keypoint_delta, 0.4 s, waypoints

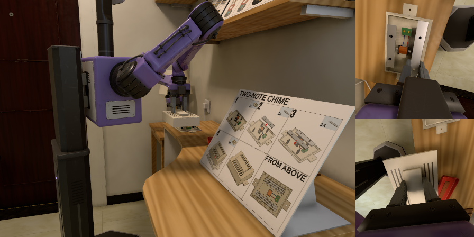R 6 188 1108, 0 100 1, 95 0 32, 41. L 0 284 1380, 13 98 -13, -94 8 -33, 22. Base. Camera 334, 0 20 98, 100 -1 0

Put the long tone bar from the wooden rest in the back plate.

R500500501509499502490499497 L502506499519497507479501493 B500500501
